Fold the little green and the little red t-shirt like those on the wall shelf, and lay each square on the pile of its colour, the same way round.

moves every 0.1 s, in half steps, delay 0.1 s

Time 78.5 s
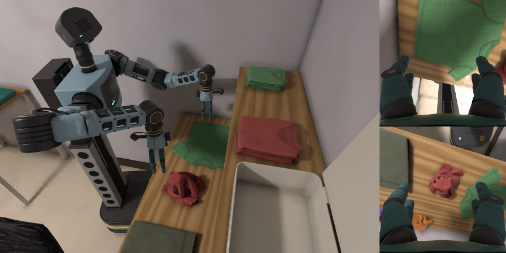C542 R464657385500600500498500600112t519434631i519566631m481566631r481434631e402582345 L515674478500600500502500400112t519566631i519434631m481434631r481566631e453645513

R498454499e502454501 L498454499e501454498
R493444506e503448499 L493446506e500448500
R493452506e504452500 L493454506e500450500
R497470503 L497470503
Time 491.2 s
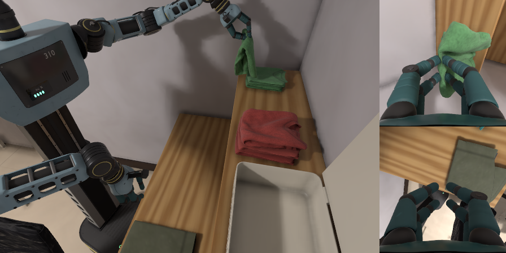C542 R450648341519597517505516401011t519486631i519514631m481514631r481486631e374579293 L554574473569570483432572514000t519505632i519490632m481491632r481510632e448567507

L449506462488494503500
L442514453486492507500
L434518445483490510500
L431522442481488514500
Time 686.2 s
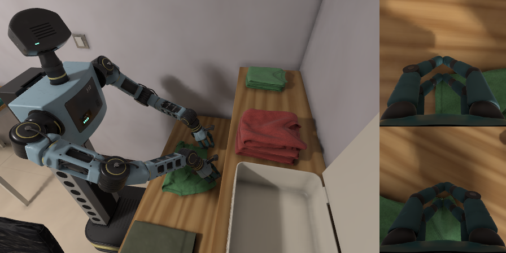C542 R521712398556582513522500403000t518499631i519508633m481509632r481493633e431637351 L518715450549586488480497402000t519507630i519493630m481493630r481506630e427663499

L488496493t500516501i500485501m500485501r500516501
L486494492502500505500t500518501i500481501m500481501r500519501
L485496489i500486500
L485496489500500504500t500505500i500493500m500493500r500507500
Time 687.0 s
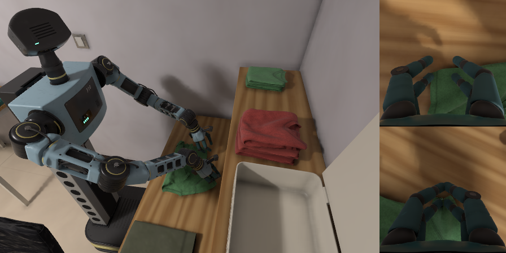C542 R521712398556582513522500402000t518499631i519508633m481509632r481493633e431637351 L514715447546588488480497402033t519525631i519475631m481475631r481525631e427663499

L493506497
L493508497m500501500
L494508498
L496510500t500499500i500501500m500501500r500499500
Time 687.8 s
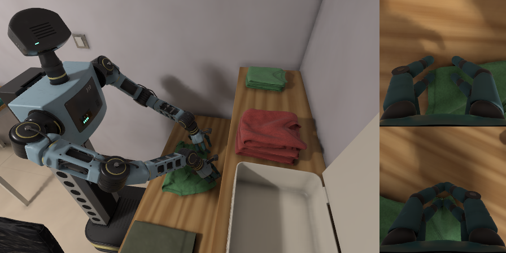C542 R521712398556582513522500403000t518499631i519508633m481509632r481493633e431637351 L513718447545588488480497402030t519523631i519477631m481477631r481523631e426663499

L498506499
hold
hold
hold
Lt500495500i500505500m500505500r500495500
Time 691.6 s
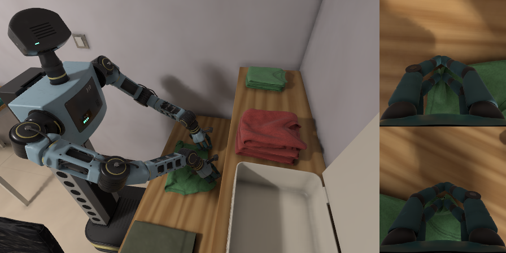C542 R521712398556582513522500403000t518499631i519508633m481509632r481493633e431637351 L515716448546588489480498402000t519502631i519493633m481489631r481505632e427663499

L513492499501502494500
L511492500
L506494501500502496500
hold
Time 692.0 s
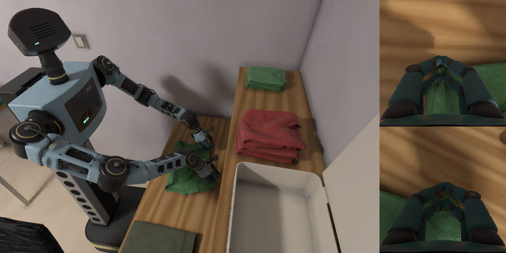C542 R521712398556582513522500402000t518499631i519508633m481509632r481493633e431637351 L517715448548587488479498402000t519502631i519493633m481489631r481505632e428662498

hold
hold
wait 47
R496492500500502500500 L498496499
R490484502500506500500 L496492500500500496500
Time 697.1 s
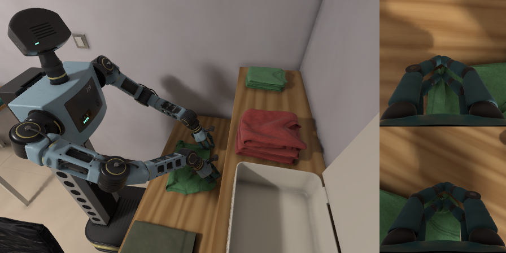C542 R520711398556582513522500402000t518499631i519508633m481509632r481493633e431637351 L518715448549586488479498402000t519502631i519493633m481489631r481505632e428662499

R483472504500510500500 L494486499499500493500
R479464504500514500500 L491482500498500490500
R474460504500516500500 L491480500497500488500
R471460507500516500500 L490482502497500488500
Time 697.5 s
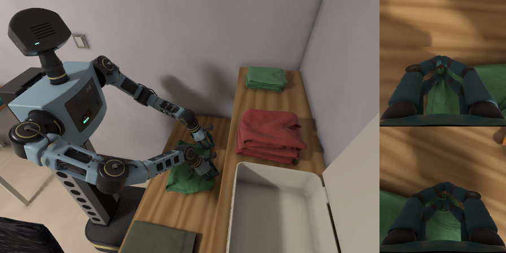C542 R518706399557582509515500401000t518499631i519508633m481509632r481493633e431635348 L517713448553584487479498402000t519502631i519493633m481489631r481505632e426663501

R469464506500516500500 L490484502498500488500
R465468506500516500500 L488484502498500490500
R461474505500516500500 L486486503498500490500
R457476508500516500500 L483486504498500490500
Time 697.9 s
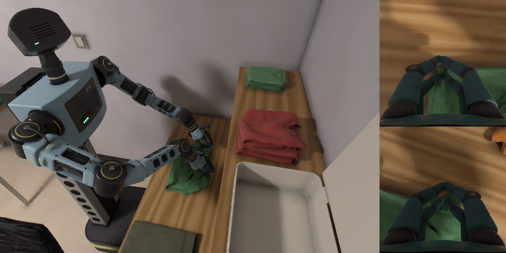C542 R512701400557582504506500400000t518499631i519508633m481509632r481493633e430634344 L516710448558580486478498402000t519502631i519493633m481489631r481505632e423664503

R456480507500516500500 L481490503498500490500
R456484507500516500500 L480492502498500490500
R453492508500516500500 L479496504498500490500e483502519
R453500508500518500500 L481496503496500489500
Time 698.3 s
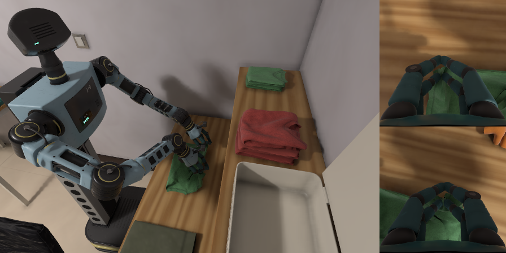C542 R505698401558581498497500400000t518499631i519508633m481509632r481493633e430634342 L513709449562577485478498402000t519502631i519493633m481489631r481505632e419665506

R451506507499518502500 L481498503496500489500
R454508506499516502500 L481500505496498489500
R454510506500516500500 L479500504498498490500
R456512507500516500500 L479500504497498492500
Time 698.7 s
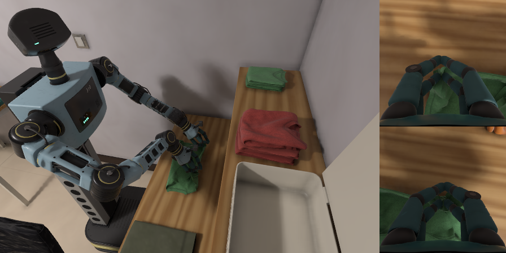C542 R497699402557582493487500401000t518499631i519508633m481509632r481493633e429636342 L510709450567572483479497402000t519502631i519493633m481489631r481505632e415666509

R456518507500516500500 L479502504497498492500
R456524505500516500500 L479506504497498492500
R458530506500514500500 L479508504497498492500
R460534507500514500500 L479510504496498494500
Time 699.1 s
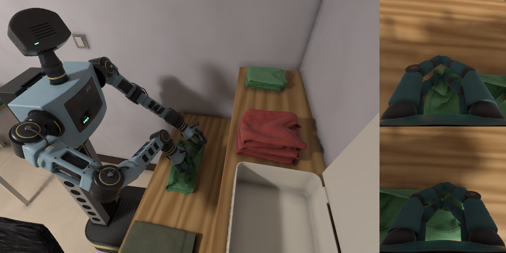C542 R490703403556582488478501402000t518499631i519508633m481509632r481493633e427639343 L507709450570569483480496402000t519502631i519493633m481489631r481505632e411667511

R467530505500512500500 L481510503496498494500
R474524504e503506514 L486508503
R485514500499506502500
hold
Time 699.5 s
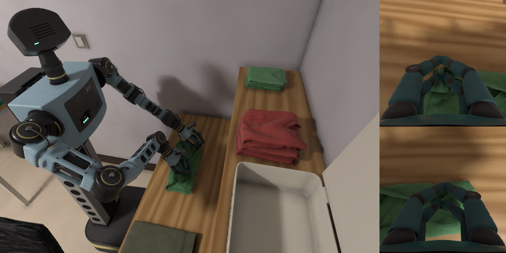C542 R486708404556582485473500404000t518499631i519508633m481509632r481493633e427641345 L504711451572567482480495402000t519502631i519493633m481489631r481505632e408667512

R496502498
R498500499500500500500
hold
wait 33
R496500500 L496498498500500496500
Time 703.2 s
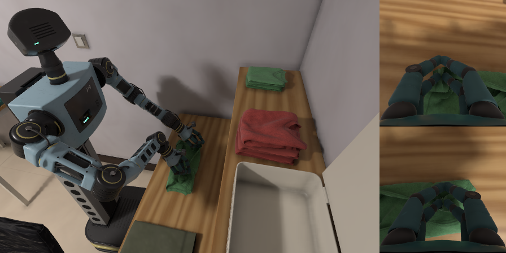C542 R486708404555582484472500404000t518499631i519508633m481509632r481493633e427640345 L504711451572567482480495402000t519502631i519493633m481489631r481505632e408667512

R496502500 L496498498500500491500
R494504499 L496496500497500486500
R494504499499500497500e505494504 L496494500496502479500
R491506500e508488506 L496492500494502473500
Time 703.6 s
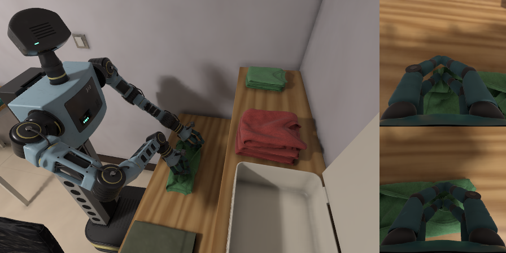C542 R485709404555582484472500404000t518499631i519508633m481509632r481493633e427641345 L504711451576562481480495402000t519502631i519493633m481489631r481505632e405668512

R491506500e510486507 L496492500494500469500
R491508500 L496494500494500469500
R491508500 L494494498494500469500
R491508500501500498500 L494496499494500473500e448522464
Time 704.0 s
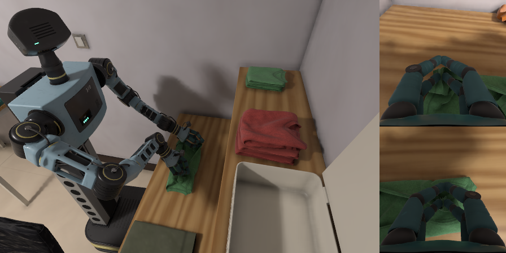C542 R484710405556581484472500404000t518499631i519508633m481509632r481493633e428639346 L504709451586547479478495402000t518502631i519493633m481490631r481505632e397671510

R491506500 L494496499495500476500
R491506500 L491500500496500483500e454518460
R493504501 L488502502498500488500e459514463
R493504501 L488502503500500491500e466510468
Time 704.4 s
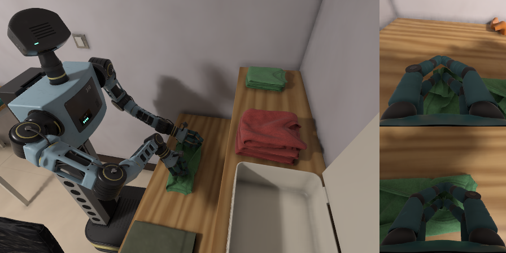C542 R483711405557581484472500404000t518499631i519508633m481509632r481493633e428640346 L503709451590537477478495403000t518502631i519493633m481490631r481505632e390674504

Ri500460468r500540468 L488502502499500493500t500474482m500539472r500460468e473508473
Rt501517489i500469479m500470480r500531479 Lt500483488i500531478m500530481r500471479e482504481
Rt501498497i500492493m500491493r500508493 Lt500502497i500507493m500509495r500494494
Rt500484500i500509498m500508498r500490498 Lt500516500i500489498m500493500r500512499
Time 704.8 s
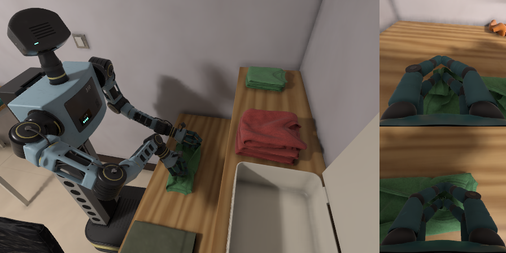C542 R482712405557581484472500404000t519496631i519507632m481509632r481492632e428640346 L502709451591534477477495403000t519504631i519494632m481490631r481507632e386675500

R498500499t500484500i500512499m500511499r500488499 L497498501t500516500i500486499m500489500r500515499
Rt500488501m500513500r500487500 Lm500487500r500515499
Ri500507501m500507501r500493501 Lm500493500r500508500
Rm500502500r500498500 Lm500498500r500502500
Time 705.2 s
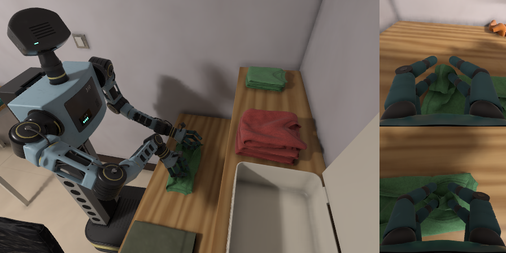C542 R482712405557581484472500404020t519481631i519518631m481520631r481480631e428640346 L502709451591534477477495403023t519520631i519481631m481479631r481521631e386675500

hold
Rm500499500 Lm500501500r500499500
R496498498
R496498500 L496498500
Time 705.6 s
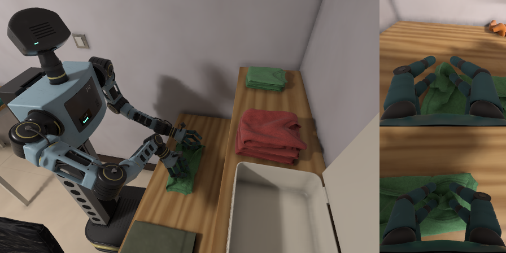C542 R482712405557581484472500404021t519481631i519519631m481520631r481480631e428640346 L502709451591534477477495403024t519520631i519480631m481479631r481521631e386675500

R494496499
R493496501 L493498501
R493496501 L491496500
R493494501499500502500 L488496502
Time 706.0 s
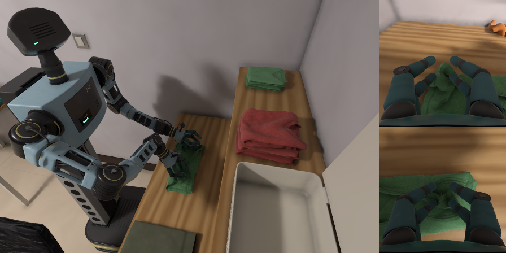C542 R482711405557581484472500404022t519481631i519519631m481519631r481480631e428640346 L501709451591534477477495403024t519520631i519480631m481480631r481521631e385674500

R491490500499498502500 L488494503501500503500
R491484500500496504500 L485490504502500505500
R489480500501496507500 L483486504503500508500
R489476500502494510500 L481484503502500510500
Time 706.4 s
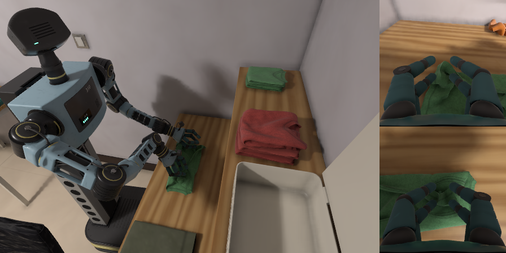C542 R480709405555582485474500404022t519481631i519519631m481519631r481480631e428639345 L499708452590537478478495403024t519520631i519480631m481480631r481521631e384673503

R489474500504492511500 L480482502502500512500
R492472499504492511500 L481480505503500512500
R492470499504492511500t500497500i500503500m500503500r500498500 L481478505504500515500t500502500i500498500m500498500r500501500
R494468498502492512500 L481474503504500515500
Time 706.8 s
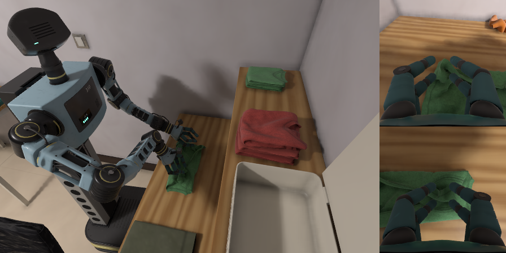C542 R479705405551586489478500402023t519480631i519519631m481520631r481480631e428636342 L496705453587543478478495403025t519521631i519479631m481479631r481521631e386671509

R496466494501492513500r500498500 L481468503505500518500
R495462491503490514500 L481464505506502520500r500501500e531480540
R494460489503490514500 L481458505508502523500e537478540
R497460488503490514500 L482456505508502523500e538480534
